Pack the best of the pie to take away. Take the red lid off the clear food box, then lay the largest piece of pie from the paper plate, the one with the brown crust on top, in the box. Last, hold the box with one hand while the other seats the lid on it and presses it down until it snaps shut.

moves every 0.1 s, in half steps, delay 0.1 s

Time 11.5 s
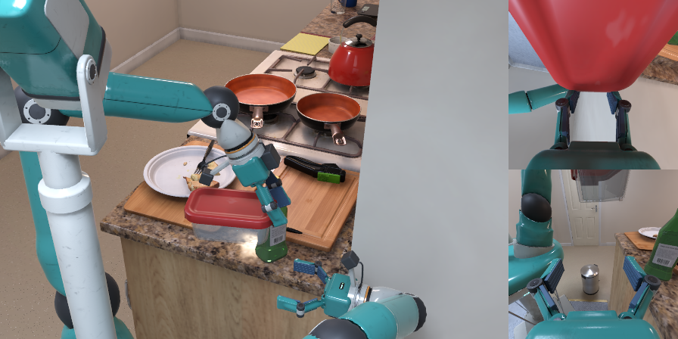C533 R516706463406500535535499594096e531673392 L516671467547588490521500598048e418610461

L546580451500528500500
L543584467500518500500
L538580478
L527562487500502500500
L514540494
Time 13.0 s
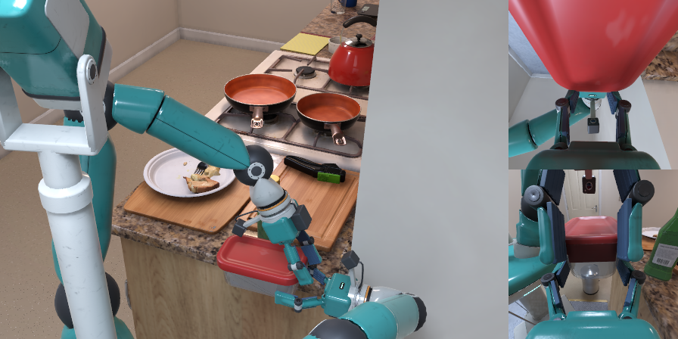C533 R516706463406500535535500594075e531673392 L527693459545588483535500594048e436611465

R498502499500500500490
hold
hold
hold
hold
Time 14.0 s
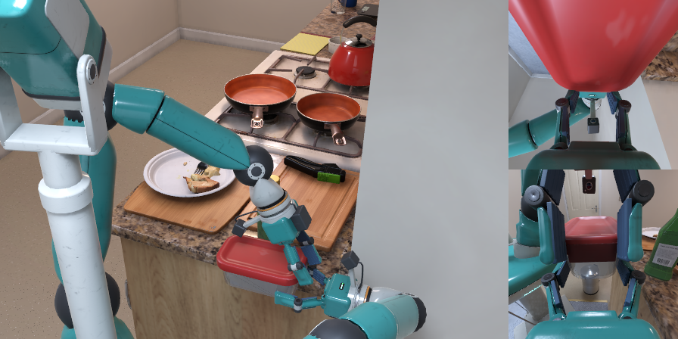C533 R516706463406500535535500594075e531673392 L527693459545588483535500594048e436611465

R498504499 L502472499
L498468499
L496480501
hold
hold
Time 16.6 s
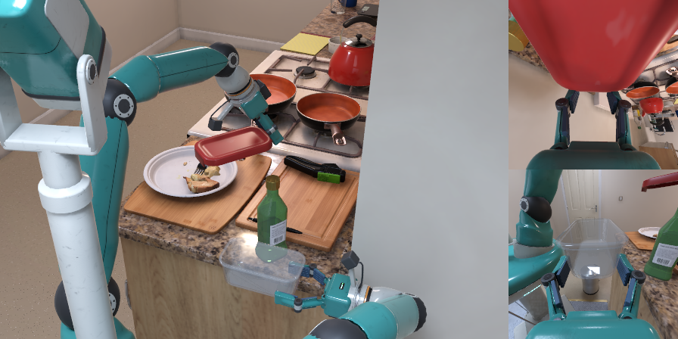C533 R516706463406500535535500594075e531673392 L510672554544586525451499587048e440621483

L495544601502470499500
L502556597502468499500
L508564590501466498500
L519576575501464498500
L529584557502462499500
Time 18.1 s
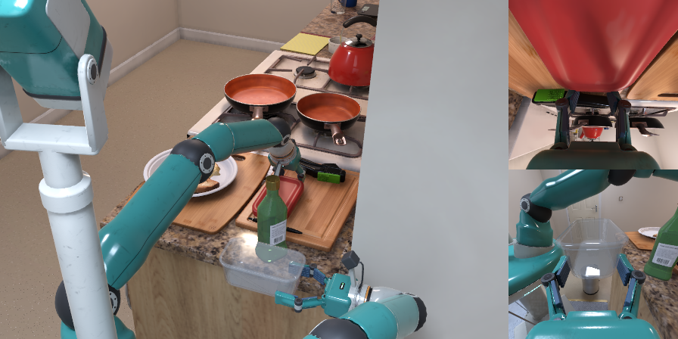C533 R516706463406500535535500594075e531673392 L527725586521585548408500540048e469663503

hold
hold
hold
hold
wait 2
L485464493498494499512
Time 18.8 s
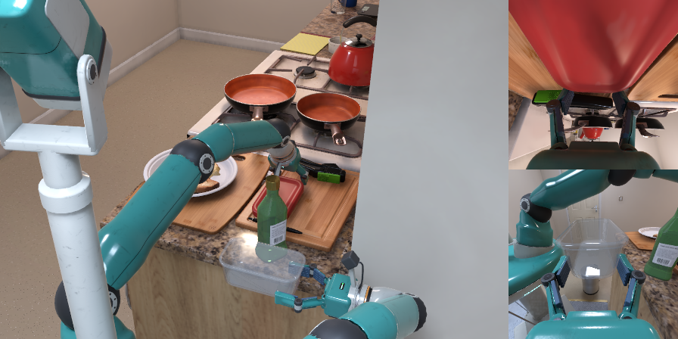C533 R516706463406500535535500594075e531673392 L527725586521585548408500540066e469663503

L470432489496486499500
L452440487494478498500
L438476490492470500500
L433496494489466501500
L435498495490466499500
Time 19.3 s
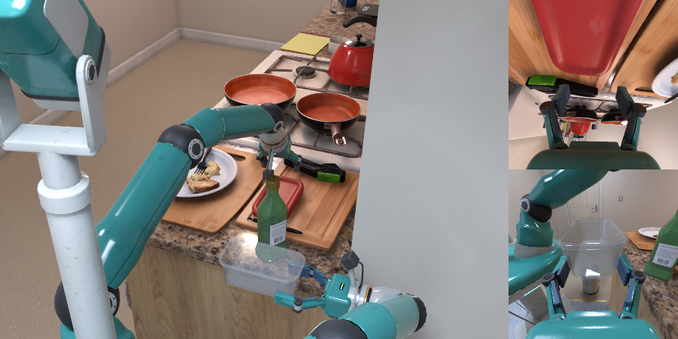C533 R516706463406500535535500594075e531673392 L516715583513587547403503522078e463651501

L433496492490466499500
L431496492490466499500
L435498495490466499500
L435498493490466499500
L435498493490466499500
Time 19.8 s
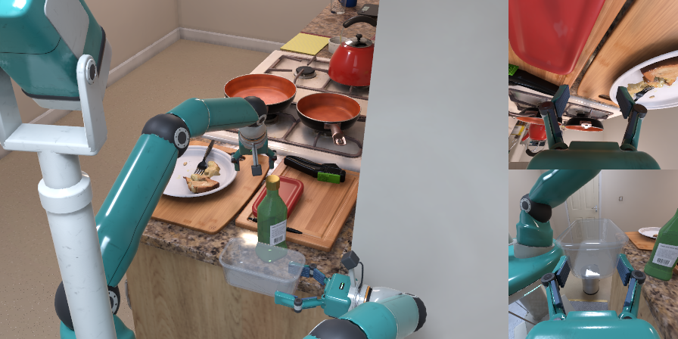C533 R516706463406500535535500594075e531673392 L498714582500591541401505490078e456646501

L435496493490466499500
L433496492487466500500
L435498493488466498500
L435498493490466499500
L435500493492468500500
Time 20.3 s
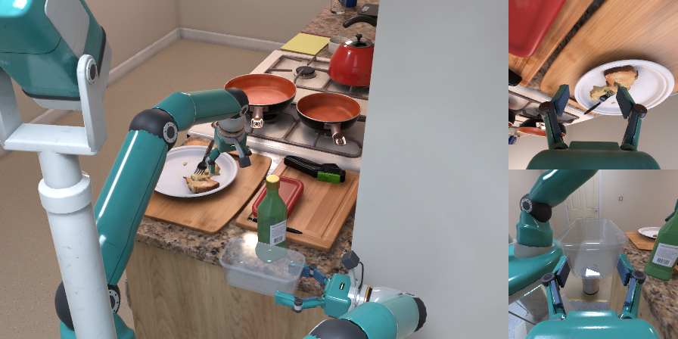C533 R517706463406500535535500594075e531673392 L481713580490595530409503459078e450644502

L440512492492470500500
L448524493492474500500
L470518497494484500500
L490508499
hold
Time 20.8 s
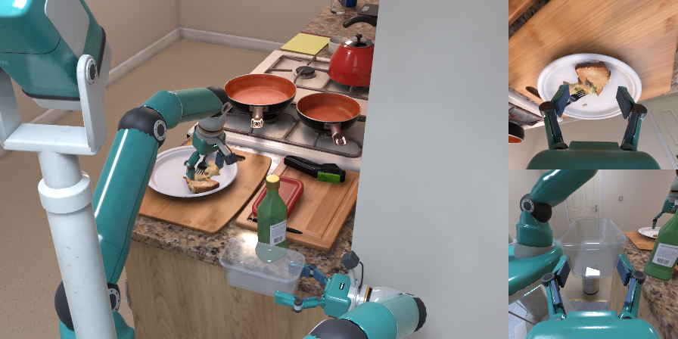C533 R516706463406500535535500594075e531673392 L469715579485597521420500440078e446645503

hold
L493524508500502500500
L487546515500504500500
L488548513
L494536507
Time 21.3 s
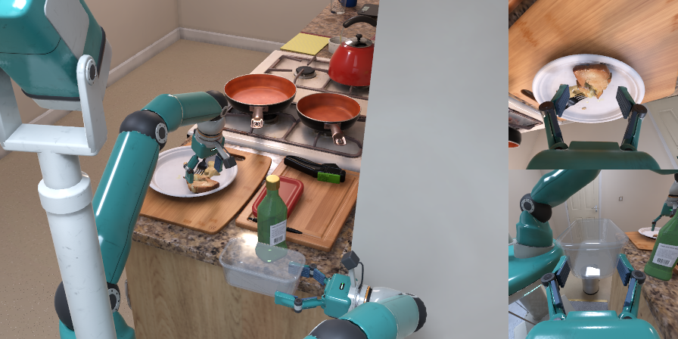C533 R516706463406500535535500594075e531673392 L467722581485597520419500441078e446649506

L498530501
L498528499
L498520499
hold
hold
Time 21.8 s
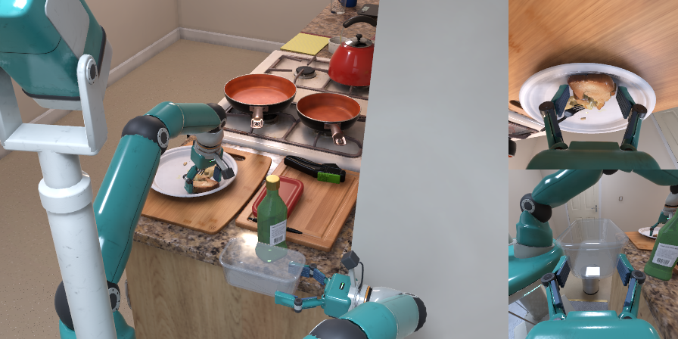C533 R516706463406500535535500594075e531673392 L467728581485597520419500441078e446651507

L498500499502500501469
hold
hold
hold
hold
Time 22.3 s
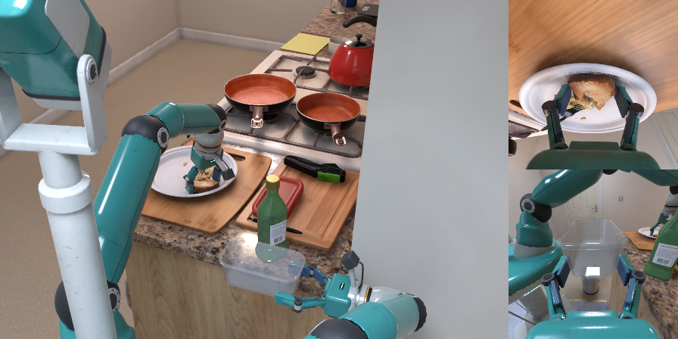C533 R516706463406500535535500594075e531673392 L467728581485596521419500441063e446650507

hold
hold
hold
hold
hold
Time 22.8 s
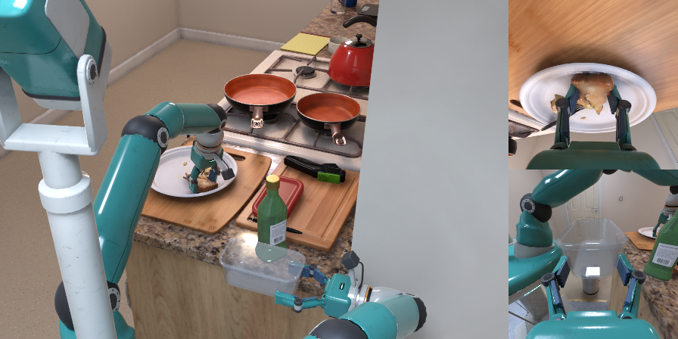C533 R516706463406500535535500594075e531673392 L467728581485596521419500441048e446650507

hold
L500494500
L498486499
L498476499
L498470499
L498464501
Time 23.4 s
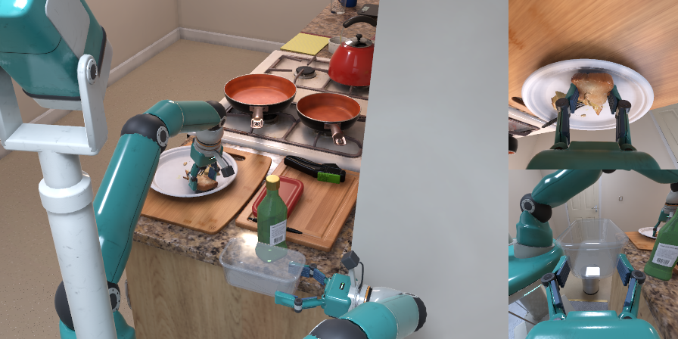C533 R516706463406500535535500594075e531673392 L467724581484596521419500441050e446649506

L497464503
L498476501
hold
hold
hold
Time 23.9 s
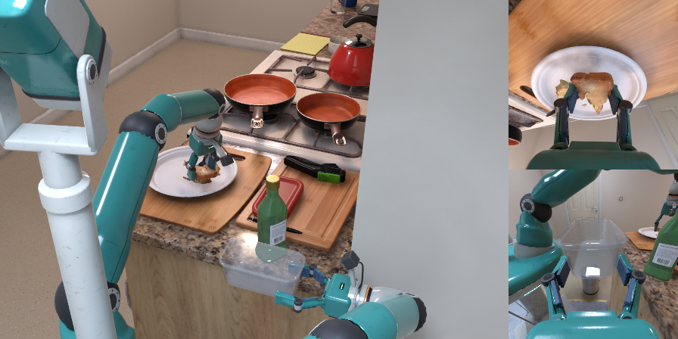C533 R516706463406500535535500594075e531673392 L466718582485596521419500441052e446647505

hold
L503492484498502499500
L508482467
L512472453499502498500
L513466443497504497500
L518458426495504496500
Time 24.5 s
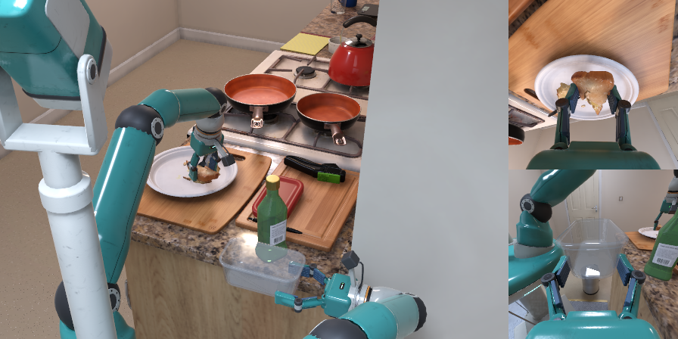C533 R516706463406500535535500594075e531673392 L468714574486597521418500443048e444638500

L522448413494504498500
L522442406494506498500
L520442406492506498500
L518444405492506498500
L520444406493506496500
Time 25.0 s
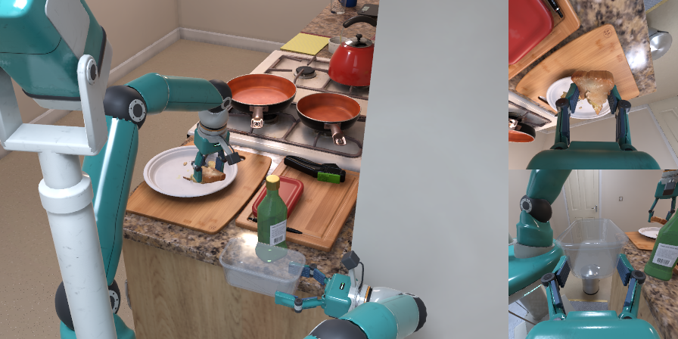C533 R516706463406500535535500594075e531673392 L474699551489598517415499447048e438622484

L521444404493506496500
L521446404492506498500
L521450402492506498500
L524452401492506498500
L526456399492506498500
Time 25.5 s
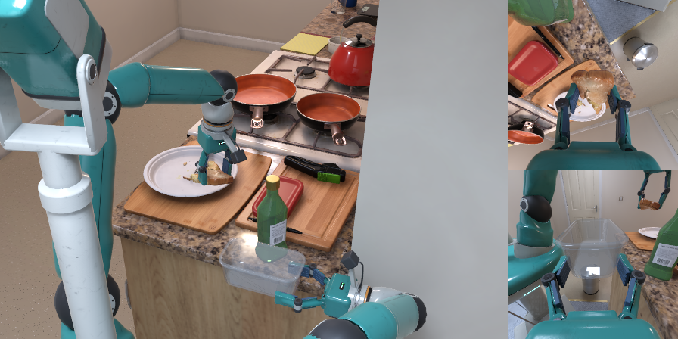C533 R516706463406500535535500594075e531673392 L480684525492599512412499452048e430613471

L529460398493506496500
L531466399493506496500
L535474398490506497500
L542484396490506497500
L546490397492506498500
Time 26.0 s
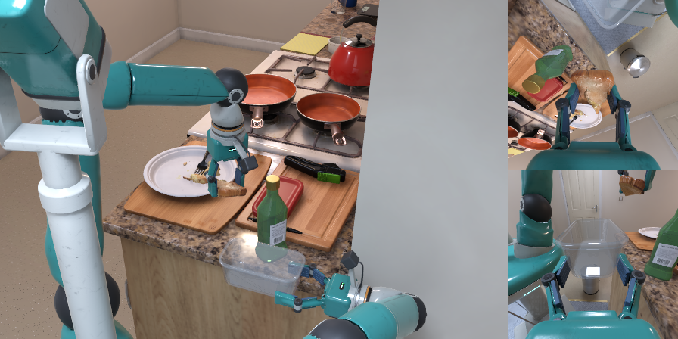C533 R516706463406500535535500594075e531673392 L489675498496600507410499457048e426610464

L550500398493506496500
L553510401493506496500
L555524406492506498500
L552540418494504498500
L535564446496502499500
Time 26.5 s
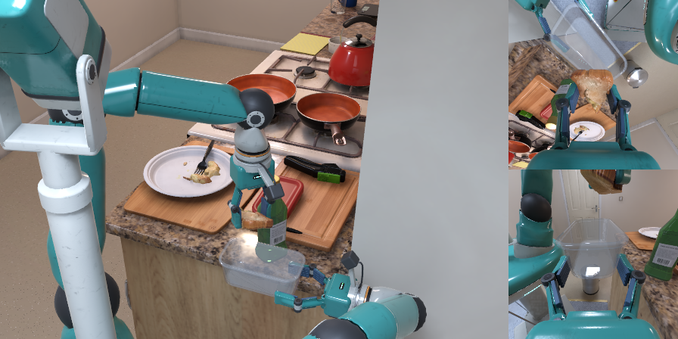C533 R516706463406500535535500594075e531673392 L503678472498600502407499463048e434610463

L516578476
L502572492
L499560498
L500550500
L500548500
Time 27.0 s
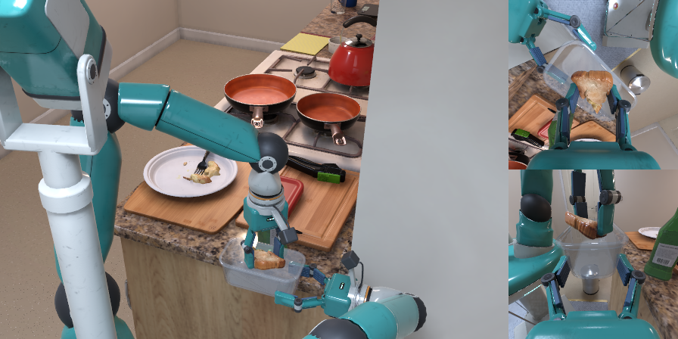C533 R516706463406500535535500594075e531673392 L506695467498600501407499463048e440611464

L498540499
L498530499501500498507
L498516499
L498506499
hold
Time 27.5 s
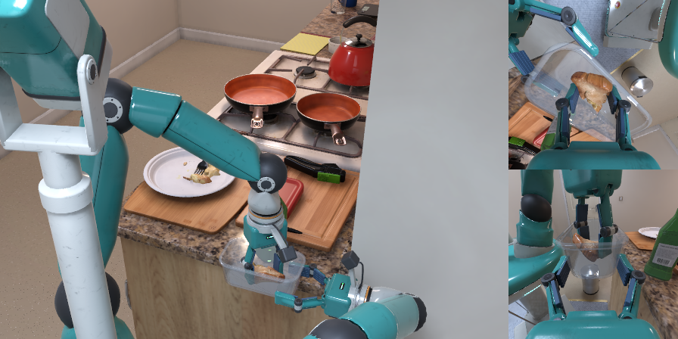C533 R517706463406500535535500594075e531673392 L506703467499600501407499463052e443612465

hold
hold
L500478500
L500456500
L500442500
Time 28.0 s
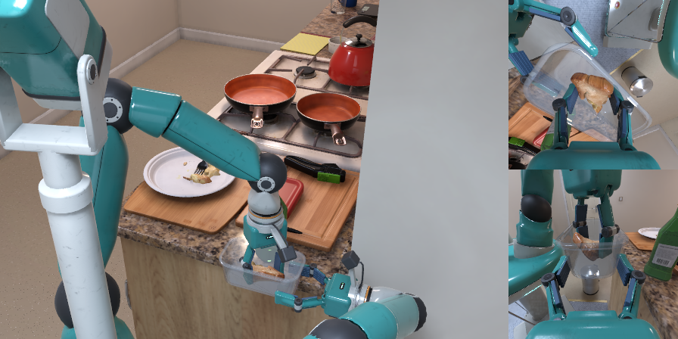C533 R517706463406500535535499594075e531674392 L506700467499600501407499463054e441611464

L498440501500502500520
L500428513502504501500
L503418530504506501500
L507432561508514500500
L509456588513520500500
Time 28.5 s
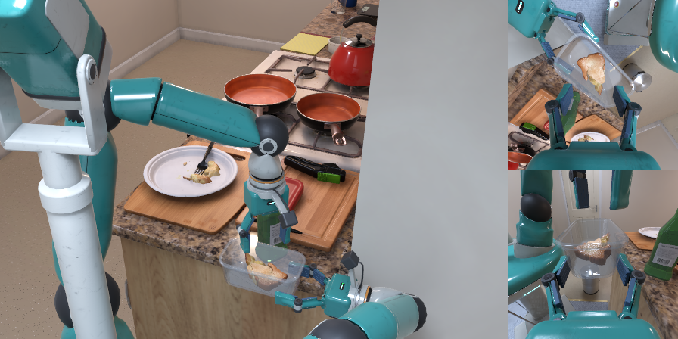C533 R516706463406500535535500594075e531673392 L506682470499600502406500466074e436610463

L508472605515520500500
L507476609515520500500
L505480608515520500500
L503484609515518500500
L504490610515518498500
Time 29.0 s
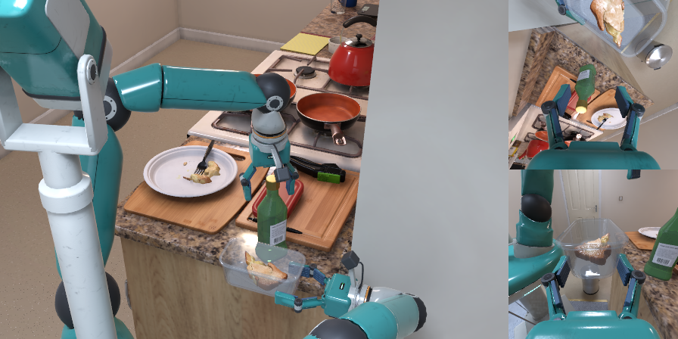C533 R516706463406500535535500594075e531673392 L509672499501599515401503485075e440613468

L506496611513518498500
L504500612513518500500
L504504612515518500500
L506512611515518498500
L509518609515518498500
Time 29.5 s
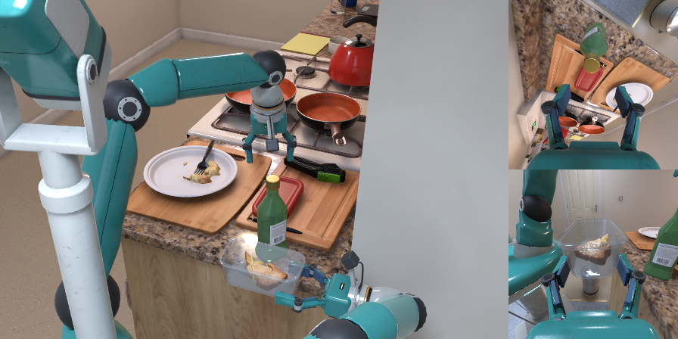C533 R516706463406500535535500594075e531673392 L510671529505597525400505502075e447618476

L509528607515518500500
L510536605515518500500
L514548600515520498500
L517560591515520498500
L520576579515520498500
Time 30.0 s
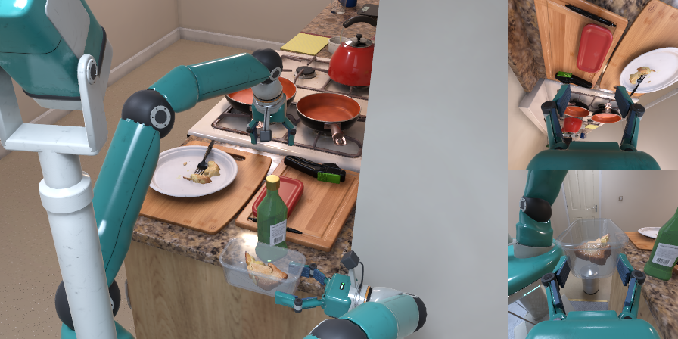C533 R516706463406500535535500594075e531673392 L513680557511593535402504520075e456630488

L524586566515520498500
L525596549515520498500
L526602537513520498500
L528602538511514499500
L528594540506508500500
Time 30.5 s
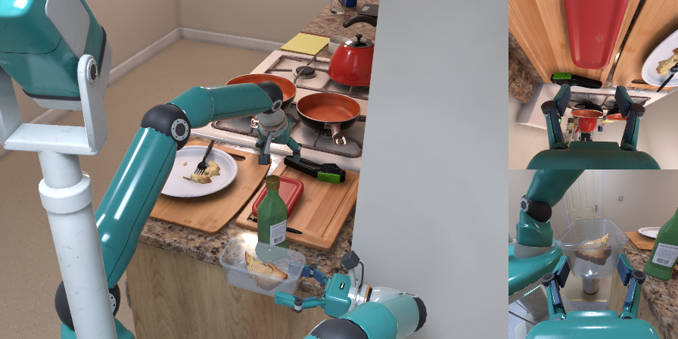C533 R516706463406500535535500594075e531673392 L519701571518589543407501536075e460639495

L517560526504504499500
L506522508502502499500
R497500497500500500500
hold
hold
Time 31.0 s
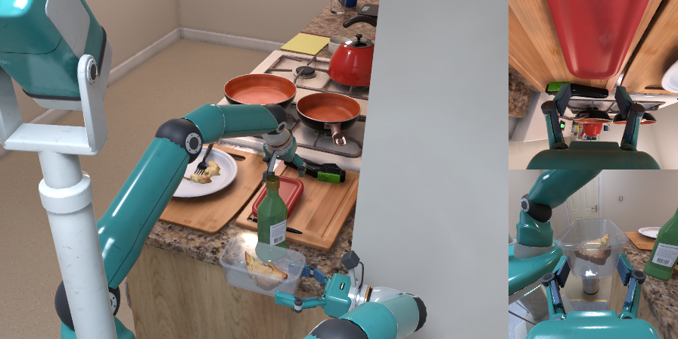C533 R516706462406500535535500594075e531673392 L523713577520587545408500540075e464648499

hold
L498502499
L498502499
R498500499
hold
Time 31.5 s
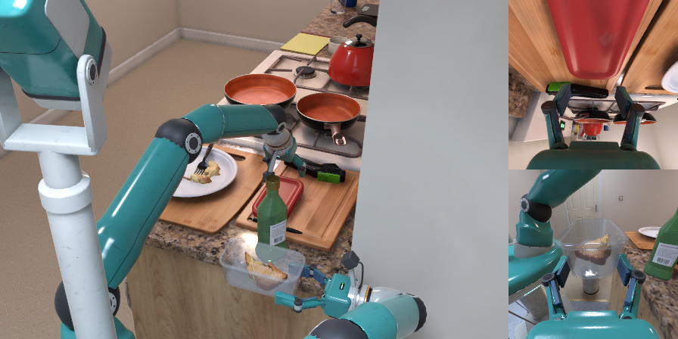C533 R516706463406500535535500594075e531673392 L523714577520587545408500540075e464648499

hold
L509518519
L516536538
L516546538
L510540528
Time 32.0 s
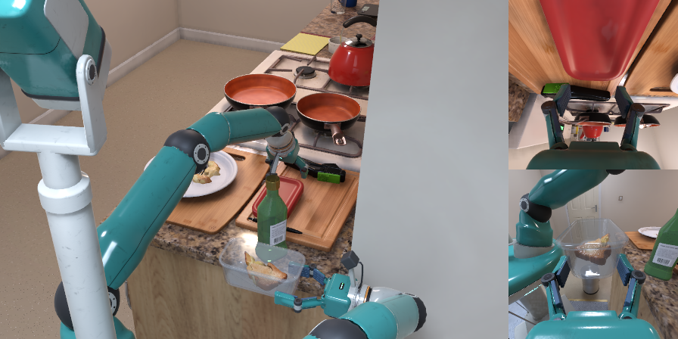C533 R517706463406500535535500594075e531673392 L526720583519587545408500540075e469659502

L504534514
L502532507
L501520502
L500508500
hold
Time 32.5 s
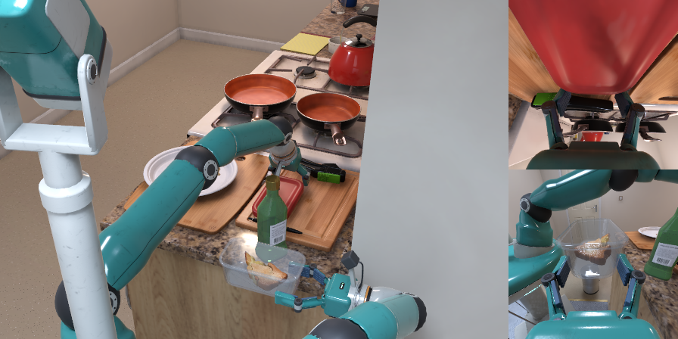C533 R517706463406500535535500594075e531673392 L527726585520587545408500540075e471666503

L498500499500500500460
L498500499500500500460
L498502499500500500460
L498500499501500498460
L498500499501500498460
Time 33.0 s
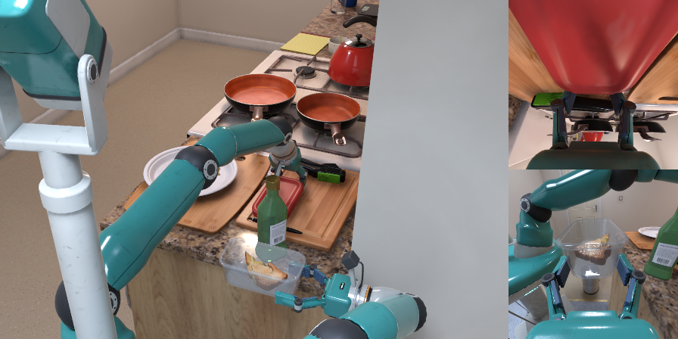C533 R517706463406500535535500594075e531673392 L527726585520587545408500540052e471666503

L498500499500500500460
L500502500500500500490
L501502498500500500490
L499496498500500500490
L495468490
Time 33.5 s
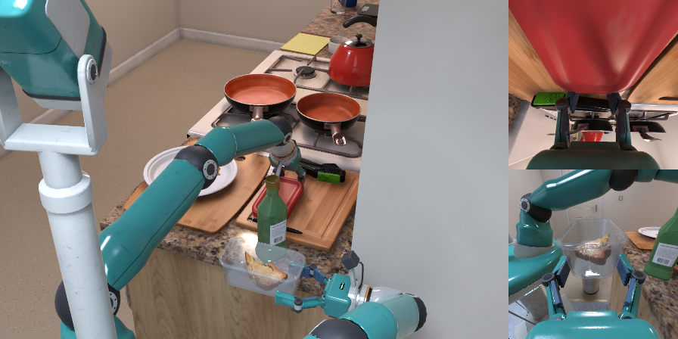C533 R516706463406500535535500594075e531673392 L527726585520587545408500540048e471666503

L491440483
L492452485
L493484494
hold
hold
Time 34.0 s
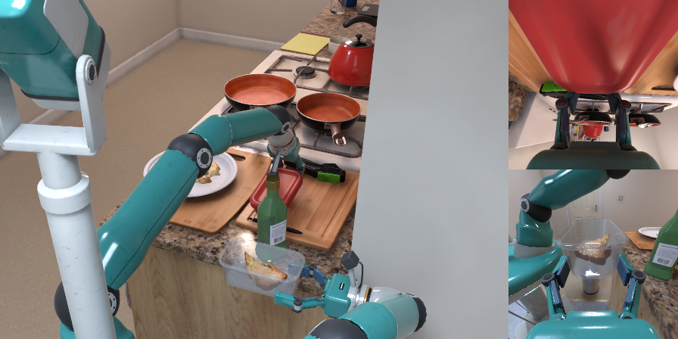C533 R517706463406500535535500594075e531673392 L526718583520587545408500540048e468658502

hold
hold
hold
hold
hold
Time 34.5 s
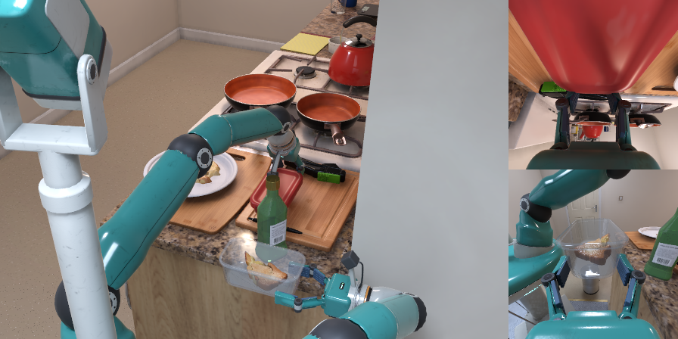C533 R516706463406500535535500594075e531673392 L526718583520587545408500540048e468658502

hold
hold
L498500499
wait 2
L481456494499516502500
L464412487498532506500
L456390478496538505500
L459398469496538505500
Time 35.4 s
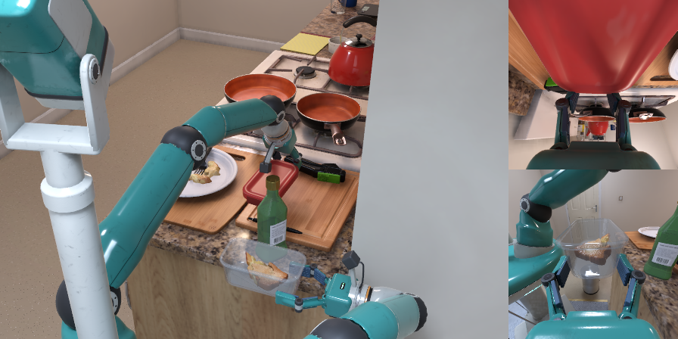C533 R517706463406500535535500594075e531673392 L521705582524588541415498553048e462648500

L467406457496538505500
L474410442496538505500
L481418425496538505500
L486428414496536505500
L493442404496534505500
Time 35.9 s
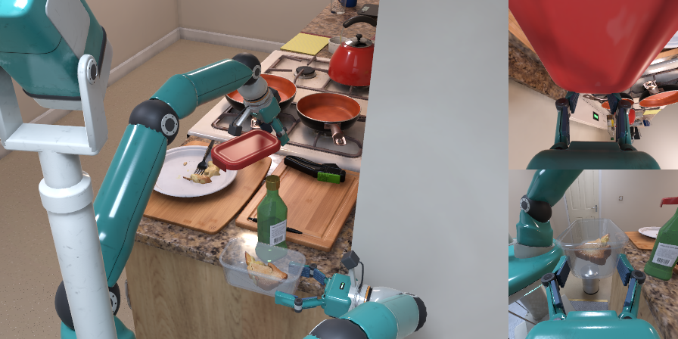C533 R516706463406500535535500594075e531673392 L514681567533590529439496579048e451631491

L500452398496532505500
L503462392498530506500
L508470390498528506500
L511480388496528505500
L513486387496528505500
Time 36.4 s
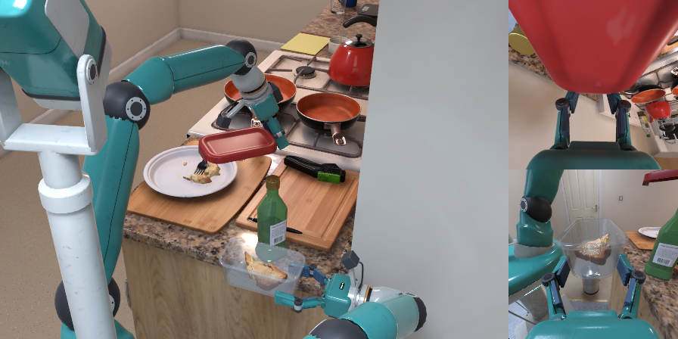C533 R516706463406500535535500594075e531673392 L514670542535592520462495592048e443620480

L513492387497526503500
L516498386497526503500
L518504386497526503500
L518508386496524505500
L518514386496524505500
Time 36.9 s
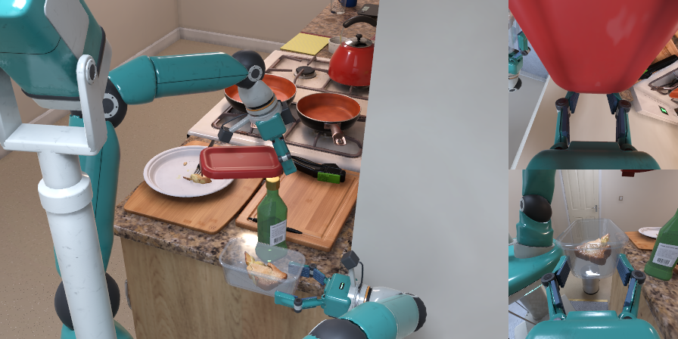C533 R516706463406500535535500594075e531673392 L519668512535593509486496599048e436613470

L517518388497526503500
L517522388497528503500
L516526390497530503500
L518532391496530505500
L515538394496530505500
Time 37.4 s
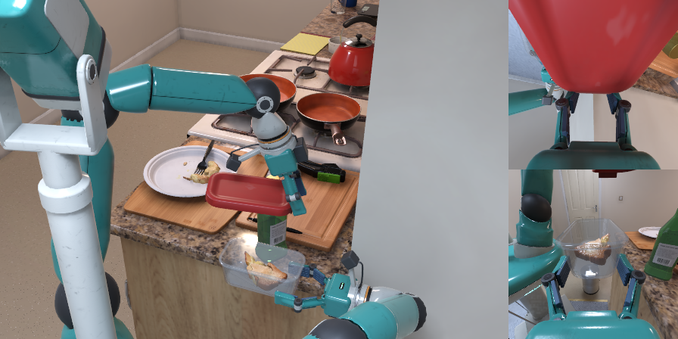C533 R516706463406500535535500594075e531673392 L523672482533595499511497599048e435611465

L515546402497530503500
L515556417497528503500
L514562448498518501500
L511562476
L504550493
